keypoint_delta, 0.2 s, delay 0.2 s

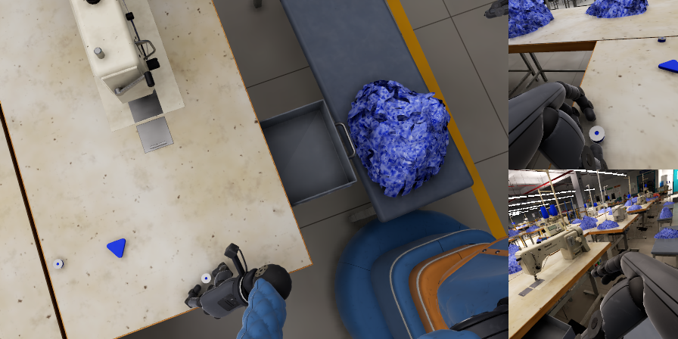R 462 804 384, -71 61 -35, -52 -12 84, 96, tips 17 -13 122, 29 106 124, 6 107 125, -18 107 121. L -100 1087 -48, -29 89 35, 66 -8 75, 19, tips 17 -22 108, 26 -71 109, 6 -44 75, -13 -40 67. Camera 1858, 0 98 18, 100 0 0

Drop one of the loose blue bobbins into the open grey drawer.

R500500500501500500501500500 L498506502503499505497500498t500500500i500500500m500500500r500500500
